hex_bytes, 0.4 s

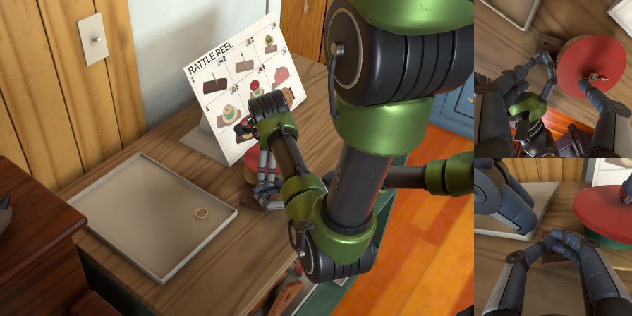R 61 901 870, -86 35 38, 40 -1 92, 0, tips 0 -4 144, 12 5 146, -12 4 144. L 82 827 892, 0 100 0, 17 0 99, 78, tips 0 49 145, 12 -45 147, -12 -46 147. Base. Camera 941, 0 67 75, 100 0 0

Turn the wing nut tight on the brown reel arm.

800800800800800800FFF8008008008008008008008008008F69038038008008006A58007EA7FE800800800800800800800800800
